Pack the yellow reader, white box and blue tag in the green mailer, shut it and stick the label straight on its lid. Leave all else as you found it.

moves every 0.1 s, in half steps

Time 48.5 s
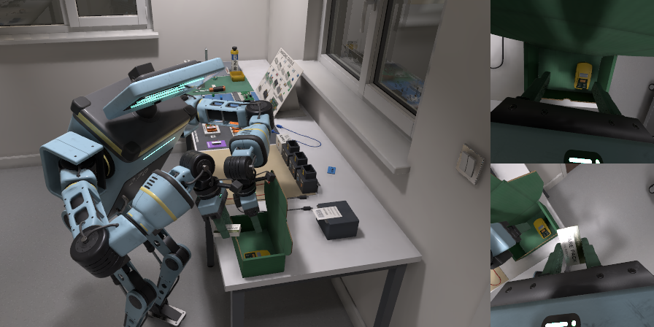C530 R493682477533594493487497401035e420661437 L515703519527596502509500400080e518646592

R532558603502482508500 L502436602499524504500e529464614
R530564604503482510500 L506446607500524506500
R532552603502482508500 L518444605499524504500
R531558606501480510500 L525454607499522504500
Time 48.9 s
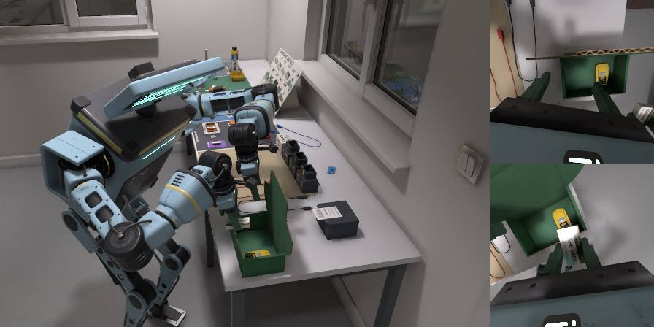C530 R500694500528596499501498400035e435667448 L516690541524597496491498400080e523640617

R531556606501480510500 L540464609499518504500e495494625
R530554602501482510500 L555476609501516504500
R525550588502484508500 L568490605501512502500
R521544569502486506500 L574504598501508502500
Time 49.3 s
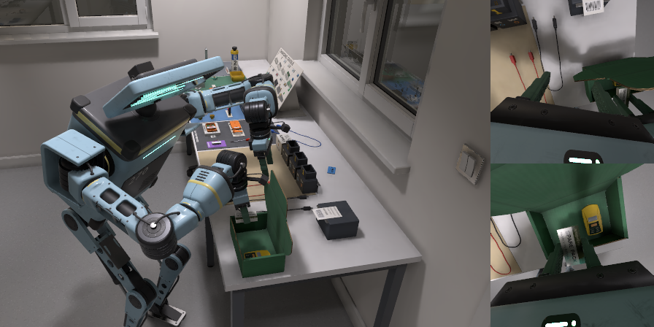C530 R506706521520598502515499401035e447672463 L527684565521597493478497402080e521641645

R513538542501490504500 L583512592e472518590
R506532519 L585518587
R502520506 L587524586
L589530585502498499500
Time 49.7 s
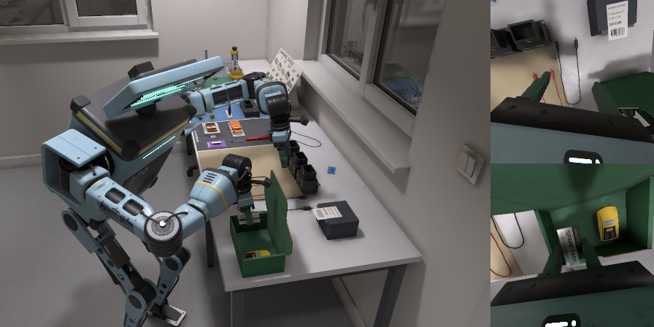C530 R508713527518598504519500402035e450676467 L545688584520598492477497403080e515646662

L590530587
L585530587
L584530589e481508533
L582530590502500499500
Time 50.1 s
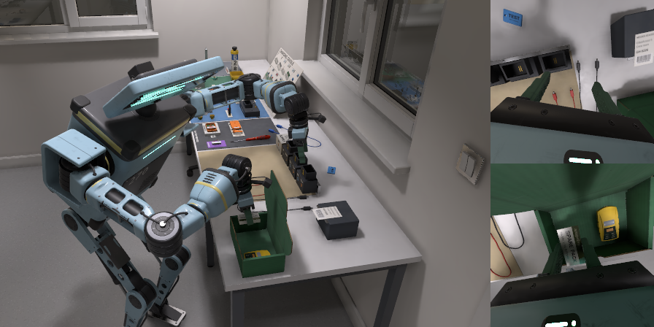C530 R508713527519598504519500402035e450676467 L564695604520598493478498403080e510650670

L583528592
L581532592502502499500
L577532593502502499500
L576534596503502501500
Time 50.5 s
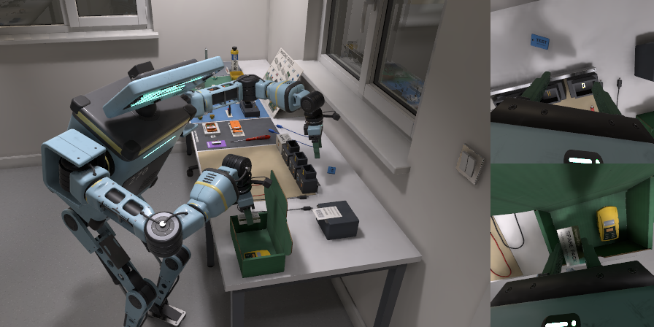C530 R508713527519598504519500402035e450676467 L580701622520598494477499403080e509653672

L572536591503504501500e512504484
L565538582
L554538565502502499500
L534542542502502499500
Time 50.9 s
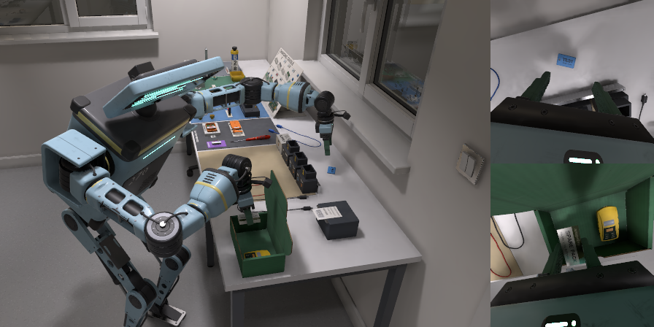C530 R508713527519598504519500402035e450676467 L594709641518598495475499403080e512655668

L519544519
L508542504
L501526497
hold
